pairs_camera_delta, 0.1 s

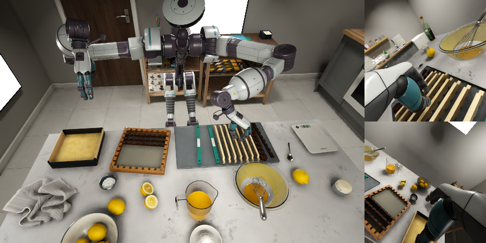R -423 -163 958, -1 72 69, 10 69 -72, 119, tips 21 -14 152, 30 130 154, 6 130 155. L 309 84 1114, 8 73 68, -94 -17 30, 11, tips 21 -42 153, 30 -74 154, 6 -74 155. Base. Camera 913, 0 -72 -70

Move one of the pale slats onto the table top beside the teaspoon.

R: position x=+0 y=+0 z=+0 index index_x=+0 index_y=+0 index_z=+0 middle middle_x=+0 middle_y=+0 middle_z=+0 | L: position x=+17 y=-6 z=+3 rotation rx=+0.0 ry=-4.4 rz=-2.7 grip=+3 thumb thumb_x=+0 thumb_y=+1 thumb_z=+0 index index_x=+0 index_y=-2 index_z=+0 middle middle_x=+0 middle_y=-2 middle_z=+0 | base forward=+0 left=+0 turn_left=+0.0
